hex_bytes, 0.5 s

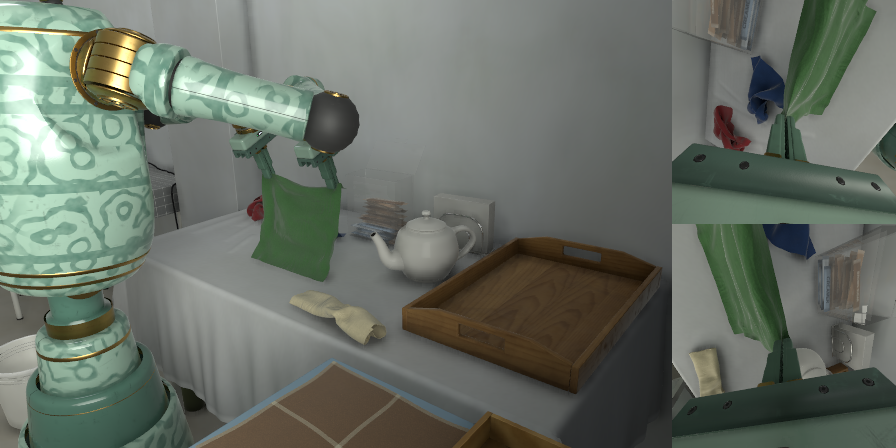R -22 286 1172, 24 94 26, 57 -35 75, 1. L -177 282 1287, 25 93 26, -56 36 -75, 2. Base. Camera 495, -1 31 95, 100 5 0

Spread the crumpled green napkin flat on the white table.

74695F5F66C47F7907FFF8AC5D566392281390EFFF800800800
